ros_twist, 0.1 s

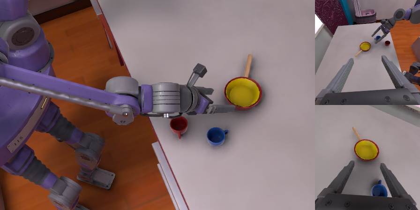R 561 218 90, 38 59 -71, 89 -44 11, 74. L 363 467 328, 59 -49 -64, -65 -76 -2, 80. Camera 733 -360 1062, -29 44 -85, 91 40 -10

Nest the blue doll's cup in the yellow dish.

right_twist: {linear: {x: -0.002, y: -0.195, z: -0.029}, angular: {x: 0.15, y: 0.12, z: -0.63}}
right_gripper: {position: 0.074}
left_twist: {linear: {x: 0.000, y: 0.000, z: 0.000}, angular: {x: 0.00, y: 0.00, z: 0.00}}
left_gripper: {position: 0.080}
